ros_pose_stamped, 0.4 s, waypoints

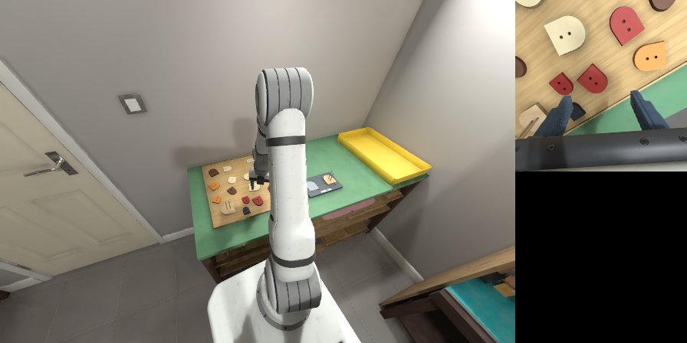R 483 -130 918, 0 -1 -100, -56 -83 0, 76. Base. Head -25 45. Camera -2 116 1578, 64 -30 -71, -42 -91 0
pose: {position: {x: 0.4830, y: -0.1300, z: 0.9179}, orientation: {x: 0.956, y: -0.293, z: 0.002, w: 0.003}}
gripper: {position: 0.0757}
base: {forward: 0.0000, left: 0.0000, turn_left: 0.000}
head: {pan: -0.434, tilt: 0.785}

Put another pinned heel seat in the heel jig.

pose: {position: {x: 0.4959, y: 0.0129, z: 0.9213}, orientation: {x: 0.995, y: -0.100, z: 0.002, w: -0.001}}
base: {forward: 0.0001, left: 0.0000, turn_left: 0.000}
head: {pan: -0.435, tilt: 0.785}
